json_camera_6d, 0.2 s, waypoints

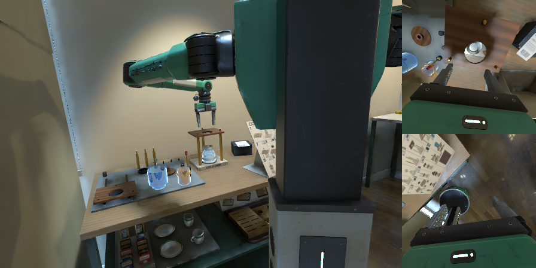R 688 -273 924, 7 97 22, 99 -4 -17, 110. L 31 -55 1166, 8 97 22, 92 -16 36, 78. Base. Camera 461, -7 -97 -22
{"right": {"position": [0.688, -0.273, 0.924], "rotation": [0.156, -0.228, 0.961, 0.985, -0.036, -0.169], "gripper": 0.110}, "left": {"position": [0.031, -0.055, 1.166], "rotation": [-0.387, -0.176, 0.905, 0.919, -0.156, 0.363], "gripper": 0.078}, "base": [0.000, 0.000, 0.000]}

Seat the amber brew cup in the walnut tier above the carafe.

{"right": {"position": [0.688, -0.273, 0.924], "rotation": [0.156, -0.229, 0.961, 0.985, -0.036, -0.169], "gripper": 0.110}, "left": {"position": [-0.002, -0.040, 1.129], "rotation": [-0.379, -0.177, 0.908, 0.922, -0.154, 0.355], "gripper": 0.078}, "base": [0.000, 0.000, 0.000]}
